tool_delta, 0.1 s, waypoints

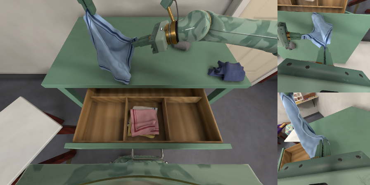R -10 260 371, -87 42 24, 27 0 96, 2. L -132 133 339, 6 96 28, -98 1 19, 3. Base. Head 0 60. Camera 1186, 0 87 50, 100 0 0

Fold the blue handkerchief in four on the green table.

R518499493500492500498 L504518504502498506503 B500500500 E500497
